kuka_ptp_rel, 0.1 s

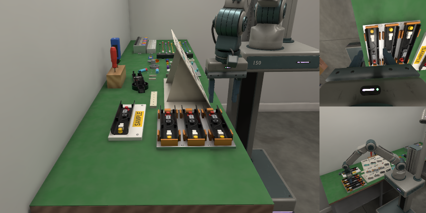R joints 30 47 -2 88 -1 48 -31, 540 -295 143, -7 0 -100, 0 -100 0, 60. Torso joints 611. Base. Camera 1287 -482 446, -91 -1 -40, 0 100 -1

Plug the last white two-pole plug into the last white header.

END
